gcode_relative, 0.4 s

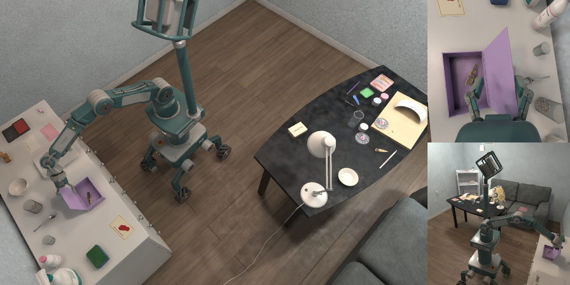R 739 60 924, 34 54 -77, 94 -18 29, 52. Base. Camera 516 921 2202, -32 -35 -88, -66 75 -5

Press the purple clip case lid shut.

G91 G1 X-15.5 Y1.7 Z7.6 A0.0 B0.0 C0.0 S51.7
